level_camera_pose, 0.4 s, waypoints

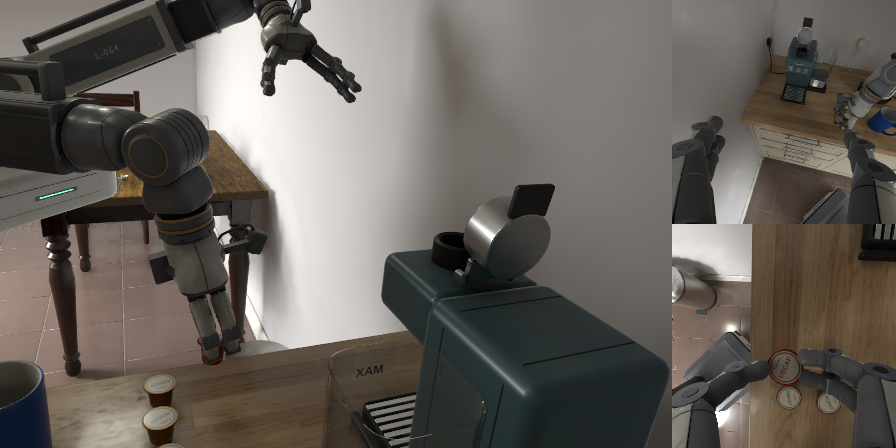R -120 357 534, 17 98 9, 46 0 -89, 27, tips 0 -23 130, 12 21 130, -12 22 130. L -32 84 838, 41 60 -69, -85 -2 -53, 126, tips 0 75 145, 12 -74 147, -12 -74 147. Camera 423, 2 34 94, 100 -7 0
R470589383517598509546500411027t500500500i500500500m500500500 L492521459541560431415498447126t500500500i500500500m500500500

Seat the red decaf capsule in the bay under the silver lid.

R486563377538593502508499400013t500507497i500495498m500495499 L492521459542560431415498447126
